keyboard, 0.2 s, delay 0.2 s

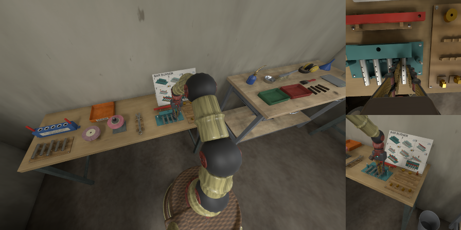R 31 803 640, 1 100 0, 96 0 28, 18. Camera 841, 0 78 62, 100 0 0

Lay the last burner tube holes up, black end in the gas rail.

> w1 z15
